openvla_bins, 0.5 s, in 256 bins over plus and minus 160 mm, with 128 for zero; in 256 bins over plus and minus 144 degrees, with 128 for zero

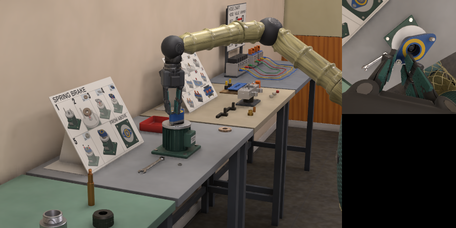R 6 -21 2096, 0 97 24, 97 -5 22, 22. Camera 680, 0 -97 -25

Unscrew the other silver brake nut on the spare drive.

128 127 128 128 178 141 50
